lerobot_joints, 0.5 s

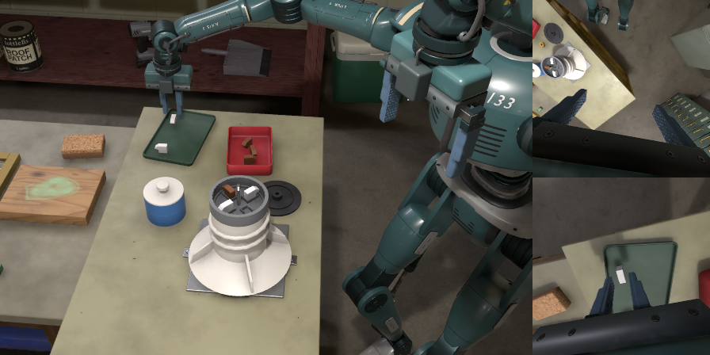R joints 95 65 -116 49 -73 75 106, 466 -615 52, 0 0 -100, -82 58 0, 25. L joints 152 9 -146 43 156 -115 17, 462 198 532, 0 0 -100, 0 100 0, 110. Torso joints 405. Base. Camera 924 592 1002, -38 -62 -68, -86 51 1
{"right_j1.pos": 94.7, "right_j2.pos": 65.2, "right_j3.pos": -116.5, "right_j4.pos": 49.0, "right_j5.pos": -73.3, "right_j6.pos": 74.7, "right_j7.pos": 106.3, "right_grip.pos": 23, "left_j1.pos": 152.2, "left_j2.pos": 9.0, "left_j3.pos": -146.0, "left_j4.pos": 42.9, "left_j5.pos": 155.5, "left_j6.pos": -115.4, "left_j7.pos": 16.9, "left_grip.pos": 100, "t1.pos": 404.8, "forward.pos": 0.0, "left.pos": 0.0, "turn_left.pos": 0.0}

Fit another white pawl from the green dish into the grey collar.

{"right_j1.pos": 90.8, "right_j2.pos": 64.0, "right_j3.pos": -116.0, "right_j4.pos": 46.7, "right_j5.pos": -71.5, "right_j6.pos": 72.0, "right_j7.pos": 104.9, "right_grip.pos": 0, "left_j1.pos": 152.2, "left_j2.pos": 9.0, "left_j3.pos": -146.0, "left_j4.pos": 42.9, "left_j5.pos": 155.5, "left_j6.pos": -115.4, "left_j7.pos": 16.9, "left_grip.pos": 100, "t1.pos": 404.8, "forward.pos": -0.1, "left.pos": -0.1, "turn_left.pos": 0.0}
